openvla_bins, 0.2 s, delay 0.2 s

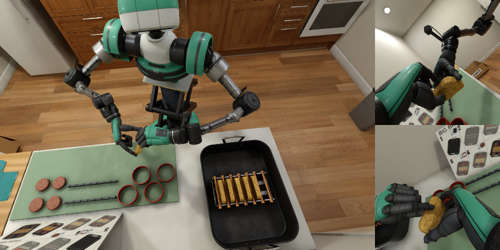R -200 71 743, 86 39 32, -30 91 -30, 66, tips 14 -8 124, 15 101 125, 6 45 64, -10 42 57, -22 42 51. L -180 67 723, -64 47 61, 77 42 48, 16, tips 15 -25 124, 15 -69 126, 6 -43 74, -10 -40 66, -21 -39 59. Base. Camera 846, -2 -51 -86

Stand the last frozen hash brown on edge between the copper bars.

128 128 128 128 128 128 136 128 128 128 128 128 128 128 128 128 128 128 128 128 128 128 128 128 128 128 128 128 12 128 126 128 129 131 128 128 128 128 128 128 128 128 128 128 128 128 128
